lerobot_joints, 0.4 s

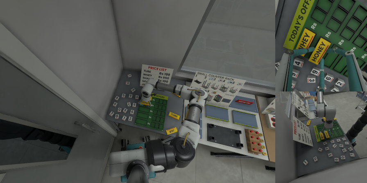R joints 71 42 -95 96 -107 75 78, 466 -138 38, -1 0 -100, -93 36 0, 43, tips 0 -33 199, 20 15 197, -20 16 198. Torso joints 449. Base. Camera 44 -15 1154, 45 -5 -89, -12 -99 0
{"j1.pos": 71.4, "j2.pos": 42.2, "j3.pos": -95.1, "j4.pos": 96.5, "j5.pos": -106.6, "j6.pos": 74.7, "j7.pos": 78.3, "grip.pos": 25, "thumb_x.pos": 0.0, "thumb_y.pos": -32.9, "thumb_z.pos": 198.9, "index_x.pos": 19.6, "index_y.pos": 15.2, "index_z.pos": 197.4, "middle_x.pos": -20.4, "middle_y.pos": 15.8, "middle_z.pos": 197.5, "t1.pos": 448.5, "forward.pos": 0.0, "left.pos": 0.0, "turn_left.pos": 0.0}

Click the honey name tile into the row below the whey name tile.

{"j1.pos": 70.8, "j2.pos": 42.1, "j3.pos": -95.3, "j4.pos": 96.0, "j5.pos": -107.1, "j6.pos": 74.1, "j7.pos": 78.2, "grip.pos": 26, "thumb_x.pos": 0.0, "thumb_y.pos": -34.0, "thumb_z.pos": 198.9, "index_x.pos": 21.7, "index_y.pos": 16.2, "index_z.pos": 197.6, "middle_x.pos": -22.4, "middle_y.pos": 16.7, "middle_z.pos": 197.5, "t1.pos": 448.6, "forward.pos": 0.0, "left.pos": 0.2, "turn_left.pos": 0.0}
